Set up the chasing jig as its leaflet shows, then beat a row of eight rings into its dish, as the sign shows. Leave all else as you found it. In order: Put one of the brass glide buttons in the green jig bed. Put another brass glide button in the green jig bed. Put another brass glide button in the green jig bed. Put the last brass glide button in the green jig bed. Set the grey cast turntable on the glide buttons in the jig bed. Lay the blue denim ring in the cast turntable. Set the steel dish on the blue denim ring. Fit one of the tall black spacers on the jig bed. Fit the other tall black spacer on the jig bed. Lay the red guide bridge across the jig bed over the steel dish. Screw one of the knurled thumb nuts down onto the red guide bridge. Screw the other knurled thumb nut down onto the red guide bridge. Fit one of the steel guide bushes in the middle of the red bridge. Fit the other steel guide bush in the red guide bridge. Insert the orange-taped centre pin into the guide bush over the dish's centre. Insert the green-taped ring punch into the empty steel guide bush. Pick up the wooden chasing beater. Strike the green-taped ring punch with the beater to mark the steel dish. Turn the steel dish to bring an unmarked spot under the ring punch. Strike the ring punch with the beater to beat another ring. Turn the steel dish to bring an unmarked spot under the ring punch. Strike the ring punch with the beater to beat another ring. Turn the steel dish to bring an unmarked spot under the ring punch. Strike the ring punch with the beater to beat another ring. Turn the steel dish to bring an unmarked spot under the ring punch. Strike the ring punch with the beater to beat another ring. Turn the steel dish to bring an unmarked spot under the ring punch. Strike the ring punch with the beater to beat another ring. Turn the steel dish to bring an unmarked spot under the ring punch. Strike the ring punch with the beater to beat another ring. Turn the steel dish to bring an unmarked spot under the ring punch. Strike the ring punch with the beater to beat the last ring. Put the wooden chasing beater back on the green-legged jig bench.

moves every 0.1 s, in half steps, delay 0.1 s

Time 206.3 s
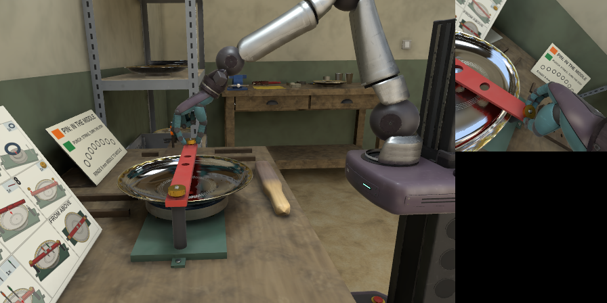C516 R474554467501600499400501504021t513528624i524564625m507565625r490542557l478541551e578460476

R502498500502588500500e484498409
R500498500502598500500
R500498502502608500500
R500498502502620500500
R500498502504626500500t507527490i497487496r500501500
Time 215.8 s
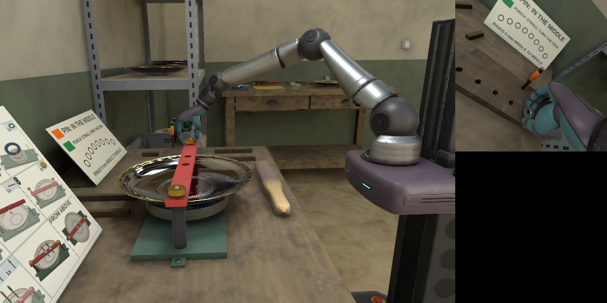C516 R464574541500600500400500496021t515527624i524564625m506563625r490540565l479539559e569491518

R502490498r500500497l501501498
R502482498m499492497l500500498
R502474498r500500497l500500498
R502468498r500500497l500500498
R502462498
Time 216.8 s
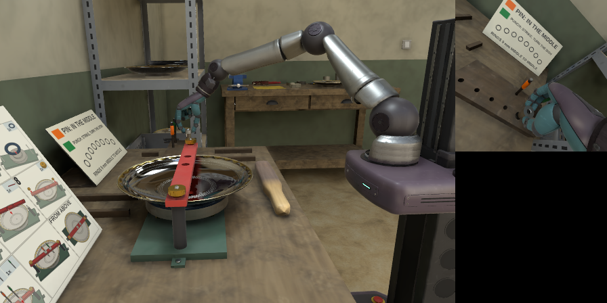C516 R464561540500600500400500496020t516528624i524564625m506563626r490541557l478541552e571486515

R514420378500496500500
R518432358500494500500r500501499e530432433
R517444348500494500500e530438431
R519454342500492500500
R519460340500492500500
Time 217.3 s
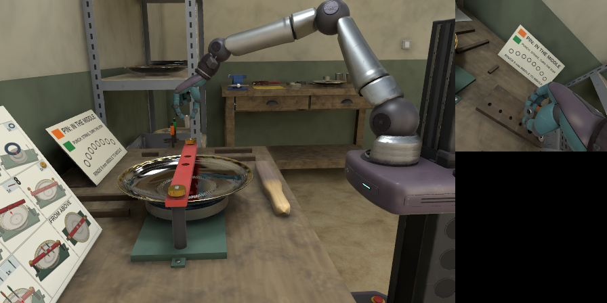C516 R466545515500600500400500493020t516528624i524564625m506563626r490542556l478541551e577472502

R519464340500492500500
R519468340500492498500
R519474340498492498500
R519478340498492500500
R519482340498492500500
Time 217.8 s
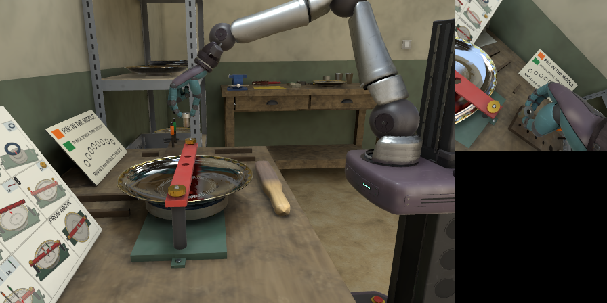C516 R470538481500600501401500487020t516528624i524564625m506563626r490542556l478541551e582462485

R519484340500490500500
R518490338500490500500
R519496340500492500500e492492454
R519506344500494500500
R518514356500494500500
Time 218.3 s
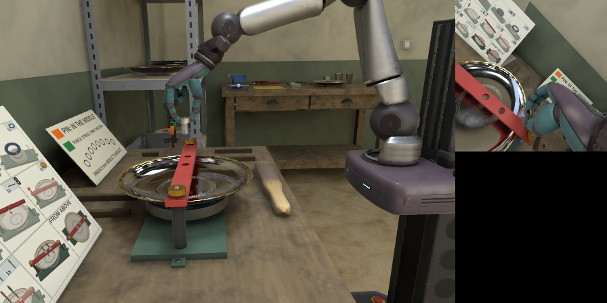C516 R473535446500600500402500481020t516528624i524564625m506563626r490542556l478541551e582458472

R513524389
R510530429498496500500
R505522465
hold
hold
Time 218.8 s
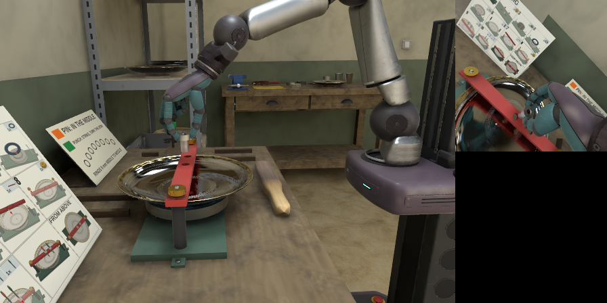C516 R476540424500600500403500477020t516528624i524564625m506563626r490542556l478541551e578458466

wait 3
R502498504t500513497r500501500
hold
R502498504
hold
hold
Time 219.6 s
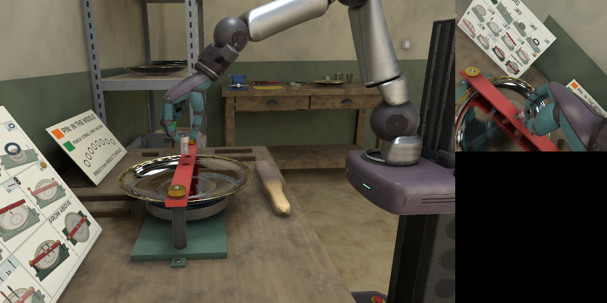C516 R476541424500600500403500477020t515528624i524563625m506563626r490543556l478541551e578458466

R502510504500500504500
R502522504501500506500
R504528504
R504526502
R502520502
R502516500
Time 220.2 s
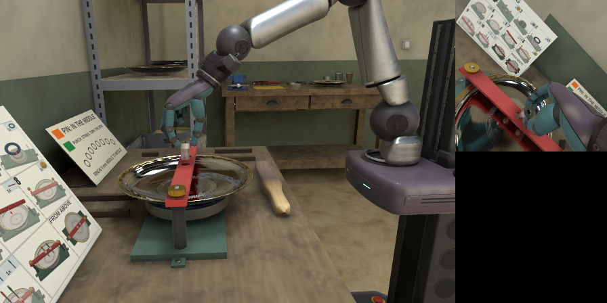C516 R476545424498600500403498477020t515528624i524563625m506563626r490543556l478541551e578458466

R502512502
R502510502
R500508502
R502508502
R502504502
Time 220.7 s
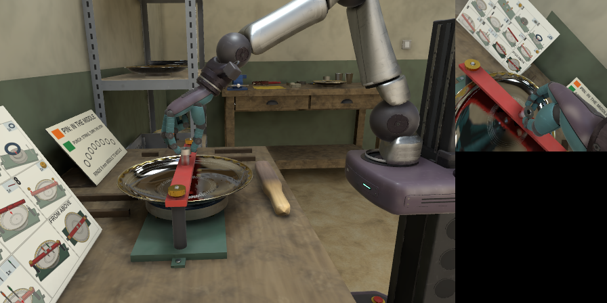C516 R476548424498600500403498477020t515528624i524563625m506563626r490543556l478541551e576459465

hold
hold
R502512502
R502526502
R502532502
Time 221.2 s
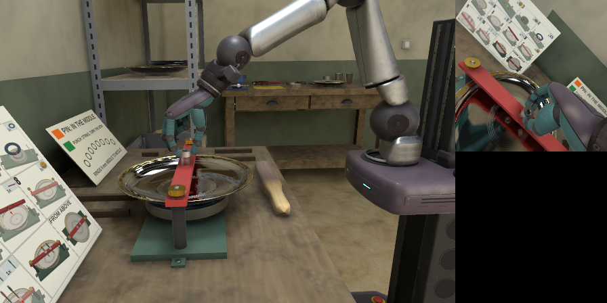C516 R476550424498600500403498477020t515528624i524563625m506563626r490543556l478541551e576459465

R502526500
R502514502
hold
R502500502
hold
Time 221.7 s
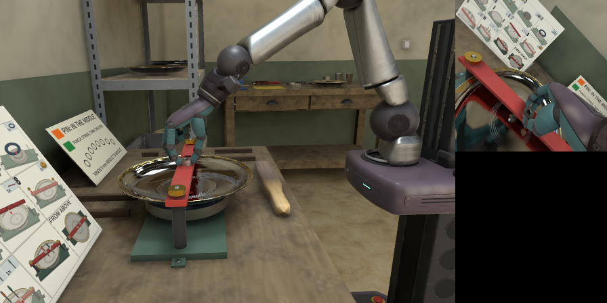C516 R476554424498600500403498477020t515528624i524563625m506563626r490543556l478541551e574460465

hold
Ri498493498
Rt501510497i499494498m500494497
Rt500503499i500498499m500498499
R502498502t500499500i500501500m500501500
Rt500497500i500503500m500503500
R502494502t500495500i500505500m500505500
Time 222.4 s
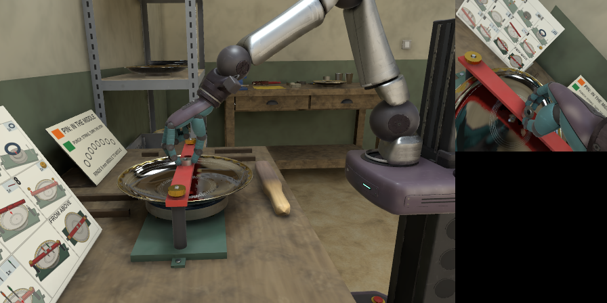C516 R476554424498600500403498477023t515526624i524564625m506564626r490543556l478541551e574460465

R502482502t500489500i500512500m500514500r500498503l500499501
R502466504t500493500i500510500m500511500r500497504l501498506
R510450523500502500500i500506500m500506500r500498506
R520444548500506500500l500499502
R528450592500510500500l500500502
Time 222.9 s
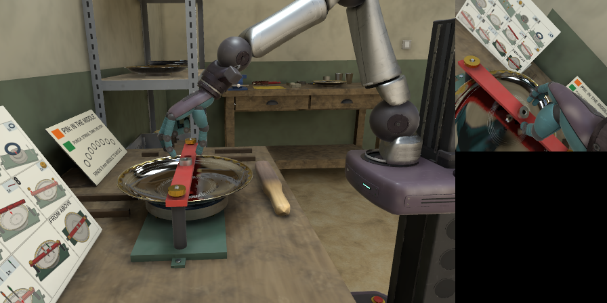C516 R476549426498600500403498478044t515518624i524576625m506576626r490540562l479539557e576459465

R531466626500516500500r500500502
R525484650500522500500r500500502
R519498659500526498500r500500502l500500502e540494523
R512508662500530498500r500500502e522500524
R506516664500534498500e508504527
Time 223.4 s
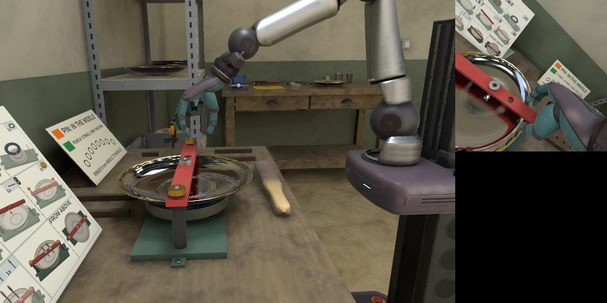C516 R481543454498600500400498492044t515517624i524576625m506576626r490540565l478539559e589456469

R500520663500536500500
R496524661500534500500
R491526659500532500500
R487530660500532500500
R483532660500532500500
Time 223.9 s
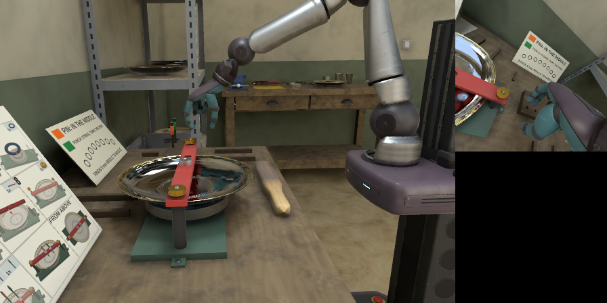C516 R480548489499600500401499517044t515517624i524576625m506576626r490540566l478539559e588457476

R479534656500534498500
R475536655502534498500
R471538653502534500500
R467542651502534500500
R462544650500532500500e433558560
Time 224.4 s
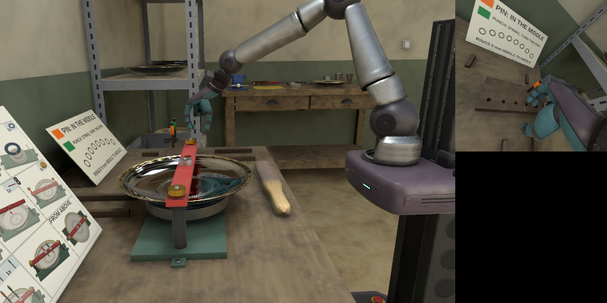C516 R475556522500600500409500541044t515517624i524576625m506576626r490540566l478539559e577464487

R456548640500528500500e431568562
R450548627502522500500e433576562
R456544594502516500500
R465534561502512502500
R478520528
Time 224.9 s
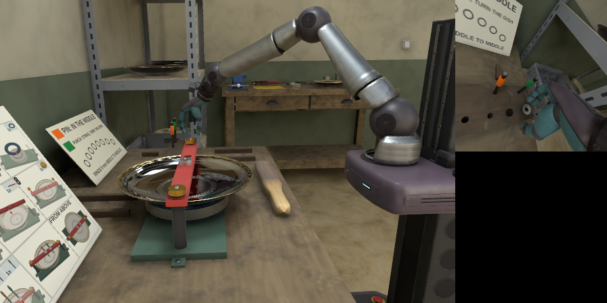C516 R465567550501600500418501557044t515517624i524576625m506576626r490540566l478539559e563478500

hold
hold
R502498500
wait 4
R502498496
hold
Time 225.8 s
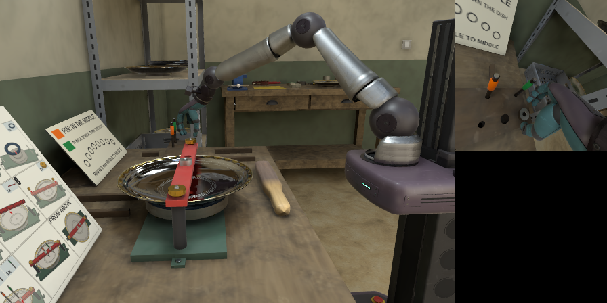C516 R463568552500600500419500558044t515517624i524576625m506576626r490540566l478539559e560482501

hold
hold
R504512500t500505500i500495500m501494500
R504524500
R504530500t500505500i500495500m500494499
R502522500t500504500i500495500m500494500
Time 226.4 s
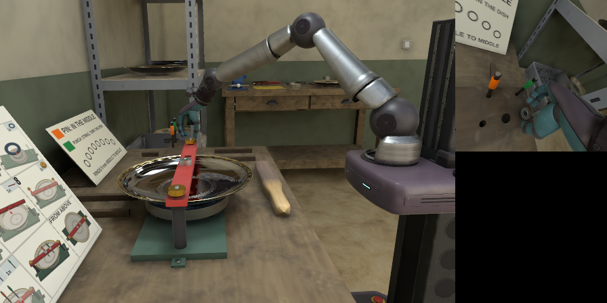C516 R463570552500600500419500558036t515521624i524572625m507572626r490540566l478539559e559482501

R502512498t500504500i500496500m500495500
R502504498t500504500i500495500m500495500
Rt500504500i500495500m500494500
Rt500504500i500495500m500499500
Rt500499500i500495500m500501500
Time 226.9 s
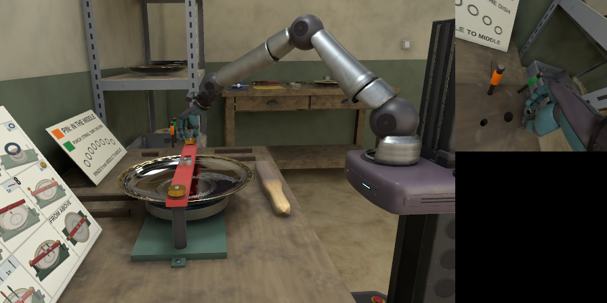C516 R463573552500600500419500558024t515526624i524565625m506564626r490540566l478539559e558483502

Rt500503499i499499500m500497499
Rt501509498i499497499m500494498r500500498l501500499
Rr500500497l501500497
R502494500t501510498i499496498
R502490500m499495498r500500497l501500497
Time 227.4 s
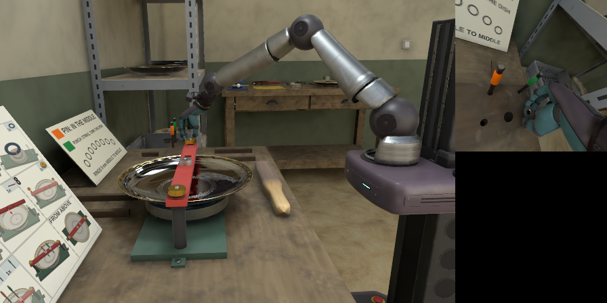C516 R463574552500600500419500558021t515527624i524563625m507563625r490540564l479539558e558483502

R502482500t501510498r500500497
R502474498l500500498
R502468498r500500497l500500498
R502462498
R502452500t500511497i499495499m500494498r500501497l500501498
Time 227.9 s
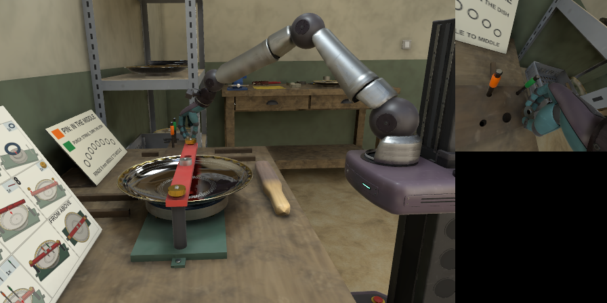C516 R463570552500600500419500558021t515528624i524564625m506563625r490540560l479539554e559482501

R501440494t500513497i499494499m500493498l500501498
R505432465500496498500t500514496i499493498m500493497
R510426427500494500500r499501499l500501499
R515430386500486500500l500501499
R516436358500480500500r499501499
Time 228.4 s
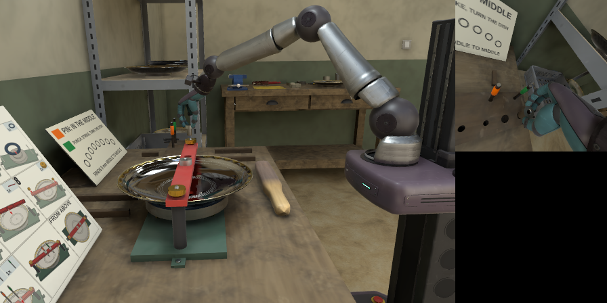C516 R464558547500600500418500557020t515528624i523563625m506563625r490541557l479541552e563477497

R519444342500472500500
R518450336500468500500
R520454334500464500500e552458453
R518458334500464498500
R520462334500464498500
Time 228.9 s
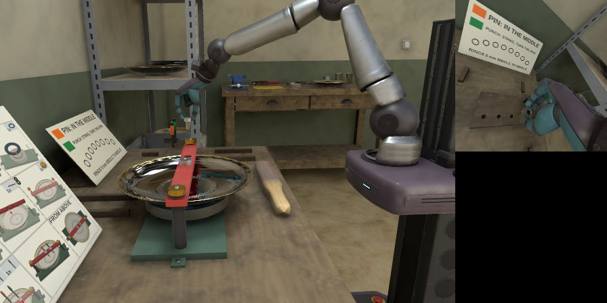C516 R467546514499600501408499540020t515528624i523563625m506563625r490542556l478541551e574464483

R520464332498466498500
R520468332498464500500
R520470332498464500500
R520476332498464500500
R520480332500464500500
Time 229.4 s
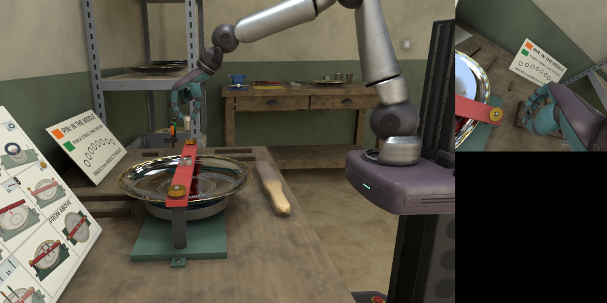C516 R471539478500600501401500514020t515528624i523563625m506563625r490542556l478541551e582458474

R520490336500466500500t499513496r500501499
R519500346500472500500
R514514378498478500500
R509522419498486500500e482504496
R507520459
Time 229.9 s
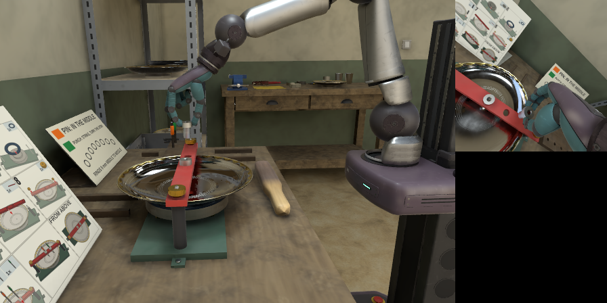C516 R474538444500600501400500491020t514528624i523563625m506563625r490543556l478541551e584457467

hold
hold
hold
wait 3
R500500504
hold
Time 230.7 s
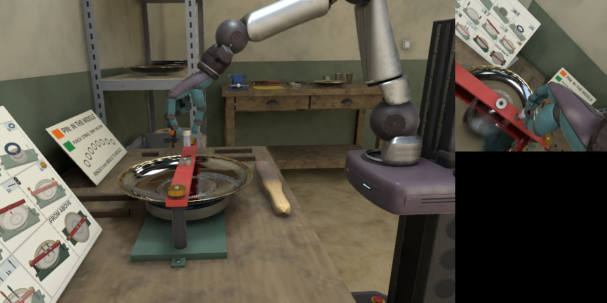C516 R475540439500600500401500488020t514528624i523563625m506563625r490543556l478541551e582457467

hold
hold
hold
R502510502504500500500
R504520502506500501500
R504528502
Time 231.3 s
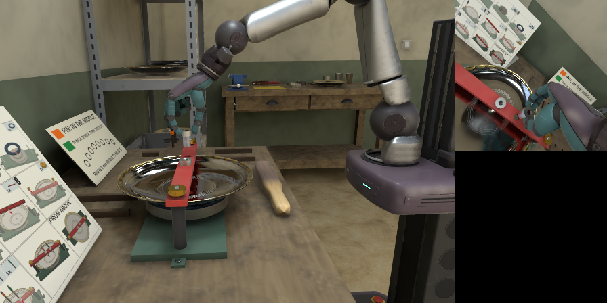C516 R475541439500600501401500488020t514528624i523563625m506563625r490543556l478541551e582457467

R504526500t502514497i499495499
R502520502
R502514502
R502512500
R502510500
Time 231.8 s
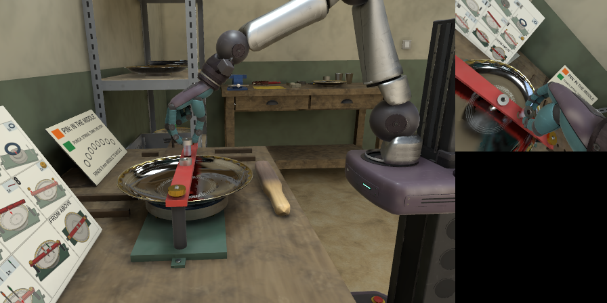C516 R475547439499600503401500488020t515528624i523564625m506563625r490543556l478541551e580458467

R502510502
R502508502
Rt500513496i499493498
hold
hold
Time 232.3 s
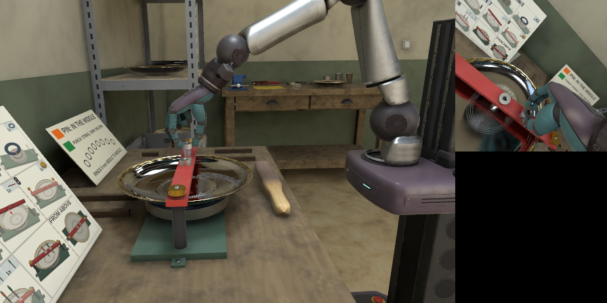C516 R475549439499600503401500488020t515528624i523564625m506563625r490543556l478541551e579458467

R502512502
R502526502
R502532502
R502526500
R502514502
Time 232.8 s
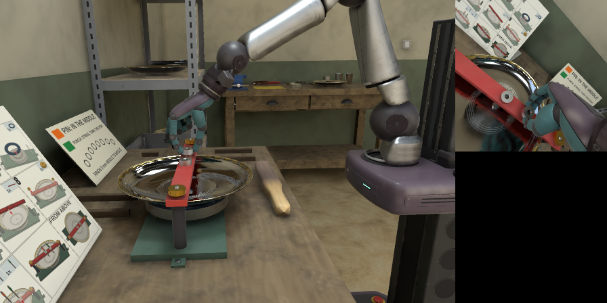C516 R475553439499600503401500488020t515528624i523563625m506563625r490543556l478541551e577459466

hold
hold
hold
Rt500507498i500497499m500496499
Rt500499500i500499500m500499500
Rt500498500i500502500m500502500
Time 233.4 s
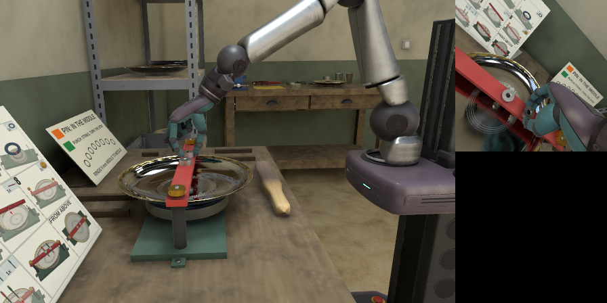C516 R475554439499600503401499488021t515527624i524564625m506563625r490543556l478541551e577459466

R502494502t500496500i500504500m500504500
R502482502t500496500i500505500m500505500
R501468506t500498500m500505500r500500501
R494456529500502500500i500503500r500497503l501498503
R487454559500506500500r500498506l500498505
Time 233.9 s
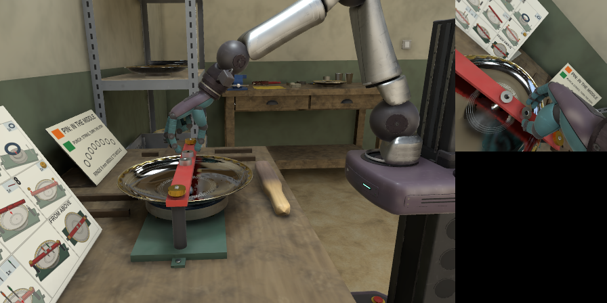C516 R475551440499600503401499488031t515523624i524569625m506569626r490542556l478541551e578458466

R474458599500512500500r500499504l500499504
R467468629498518500500r500500506l500500502
R462478650498522500500l501500502
R461484658498526500500r500500504e482516548
R461490660500528500500l500500502e476520548
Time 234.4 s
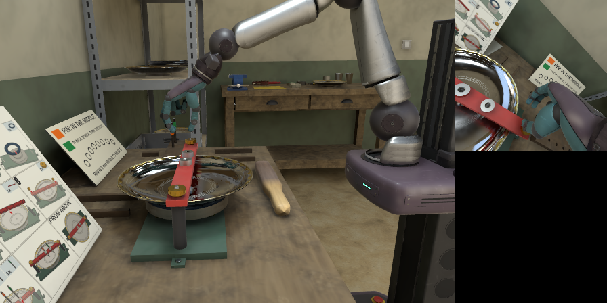C516 R469544463500600502400500499032t515523624i524570625m506570626r490540564l478539557e579459472

R461494660500530500500l500500502e470526549
R461498660500528500500
R461500660498528500500
R461504658498528500500l501500501
R461508656498530500500
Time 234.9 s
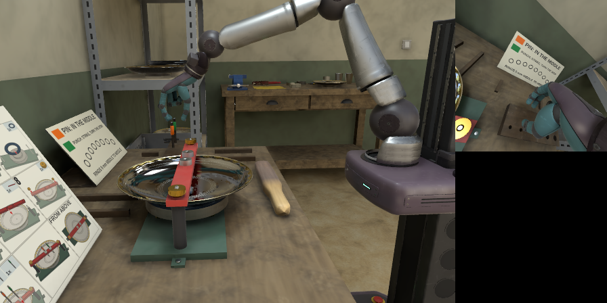C516 R460543498500600501402500520032t515523624i524570625m506570626r490540566l478539559e572465483

R463514652500528502500
R466518643500524502500
R473524613500518502500
R482524578500512500500
R491518541
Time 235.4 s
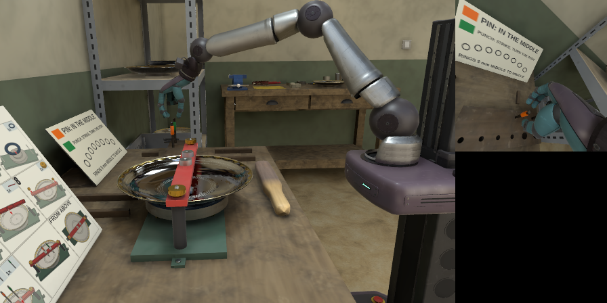C516 R452547527500600500407500537032t515523624i524570625m506570626r490540566l479539559e562475494

R498508518502504500500
hold
hold
hold
hold
hold
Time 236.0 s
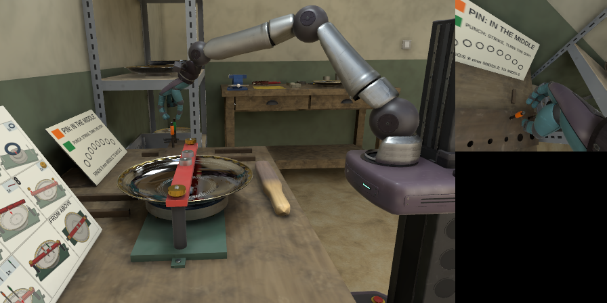C516 R451549531501600500408500540032t515523624i524570625m506570626r490540566l479539559e559478495

R502498496
R501498494
hold
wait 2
R502512498t500504500i500495500m500495500
R502528496
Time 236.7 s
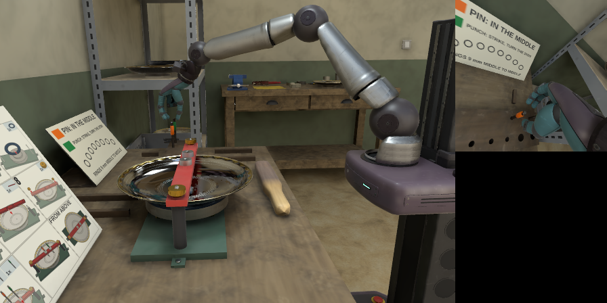C516 R451549531500600500408500540032t515523624i524570625m506570626r490540566l479539559e559478495

R502542496t500504500i500495500m500494500
R502544498t500504500i500495500m500494500
R504536500i500495500m500494500
R504528500t500504500i500495500m500494500
Rt500504500i500495500m500494500
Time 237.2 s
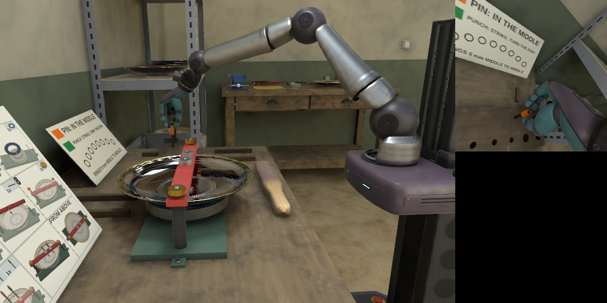C516 R451556530501600500408500540018t515529624i524562625m506561626r490540566l479539559e558479495

R502508500t500504500i500495500m500494500
Rt500504500i500495500m500494499
Rt500499500i500494500m500499499
Rt500499500i500494500
Rt500504499i499499499m500498499
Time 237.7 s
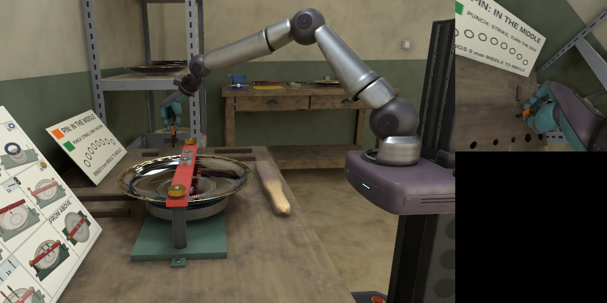C516 R451559530500600500408500540007t515533624i524555626m506554625r490540566l479539559e558480496

Rt501508498i499500498m500497499r500500497l500500498
R502494498t501507499i499500499
R502480498r500500497l500500497
R502462498t500504499i500497499r500501498
R502436500r500501498l500501498e514488501
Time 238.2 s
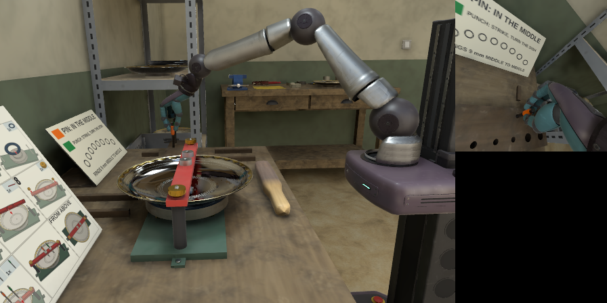C516 R451558530501600500408500540006t515534624i524556626m506554625r490540563l479539557e558480496

R503416494
R511408463500494500500
R520412422500486500500
R528424383500474500500t500505498m500497499r500500499
R535434363500462500500t500506498r500500498l501500499
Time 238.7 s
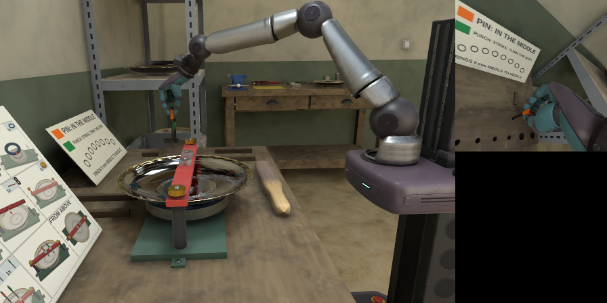C516 R452542525500600500407500537005t515534624i524555625m506554625r490541561l478540555e563474493

R538444352500448500500
R537452348498438500500i499497499m500496499r500501499l500500499
R537456346498432500500r500501499
R537458344498432500500e534488503
R539460344498432500500
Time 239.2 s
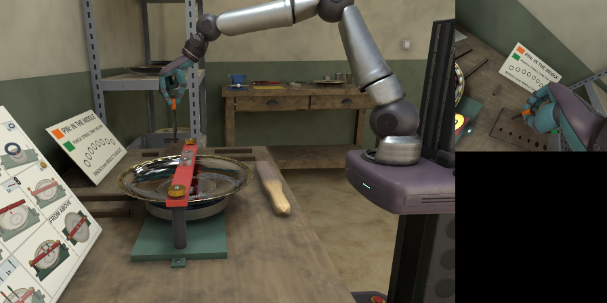C516 R459530494500600501400500500005t515534624i524555625m506553626r490542559l478540554e574465487

R539464344498434500500
R539468342498434500500
R539472340498432500500
R539474340500430500500
R539478342500430500500
